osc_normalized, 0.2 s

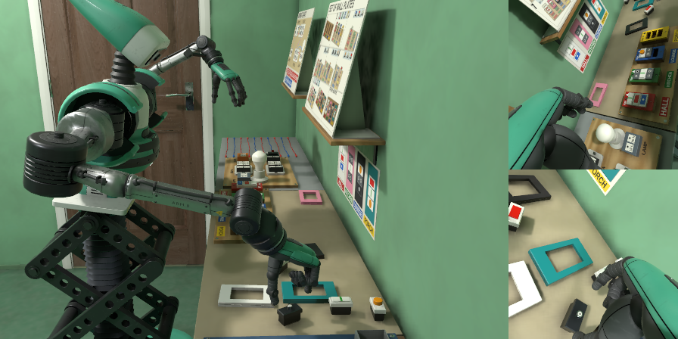R 467 -491 64, 1 0 -100, 88 47 1, 40, tips 15 9 124, 15 85 126, 7 43 74, -10 40 66, -21 39 59. L 320 369 302, 2 0 -100, -71 70 -1, 96, tips 15 12 123, 21 -106 124, 4 -106 125, -13 -107 122, -28 -104 102. Base. Camera 369 -1270 546, 3 96 -29, 100 -3 0

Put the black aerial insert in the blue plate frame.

[-0.012, -0.001, -0.067, 0.001, 0.000, 0.013, 0.25, 0.006, 0.027, 0.000, 0.002, -0.027, 0.000, 0.000, 0.000, 0.000, 0.000, 0.000, 0.000, 0.000, 0.000, 0.000, 0.000, 0.000, 0.000, 0.000, 0.000, 0.000, -1.00, 0.000, 0.000, 0.000, 0.000, 0.000, 0.000, 0.000, 0.000, 0.000, 0.000, 0.000, 0.000, 0.000, 0.000, 0.000, 0.000, 0.000, 0.000]
